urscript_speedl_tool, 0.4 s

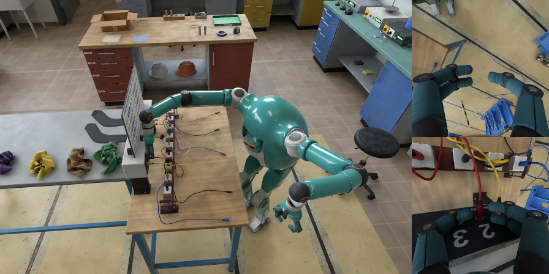R -313 1092 954, 1 94 -33, 15 -33 -93, 27, tips 0 -21 129, 12 20 131, -12 24 131. L 325 1031 523, 0 100 0, 54 0 -84, 24, tips 0 21 129, 12 -20 130, -12 -20 130. Base. Camera 1300, -1 70 71, 100 1 0

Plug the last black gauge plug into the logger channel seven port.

speedl(in_tool([0.167, 0.028, -0.139, 0.04, 0.19, -0.57]), a=5) # right
rq_move(206) # right
set_thumb([0.000, 0.000, 0.000]) # right
set_index([0.000, 0.000, 0.000]) # right
set_middle([0.000, -0.007, -0.001]) # right
speedl(in_tool([0.000, 0.000, 0.000, 0.00, 0.00, 0.00]), a=5) # left
rq_move(207) # left
set_thumb([0.000, 0.000, 0.000]) # left
set_index([0.000, 0.000, 0.000]) # left
set_middle([0.000, 0.000, 0.000]) # left
set_base([0.000, 0.000, 0.000])
